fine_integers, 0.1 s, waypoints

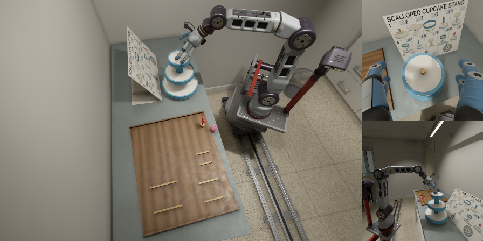R 468 -542 309, 19 -63 -75, -96 -28 -1, 126, tips 18 -81 143, 18 81 143, -18 81 143, -18 -81 143. Base. Camera 1236 -211 1001, -46 -20 -87, -39 92 -1
46782,-54163,30896,20765,-15688,8008,12610,1846,-8121,14282,1842,8060,14263,-1842,8060,14282,-1842,-8064,14287,0,0,0

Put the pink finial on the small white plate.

46627,-53716,31656,20815,-15731,7958,12610,1846,-8053,14259,1842,8139,14321,-1842,8099,14333,-1842,-8095,14342,18,14,-3
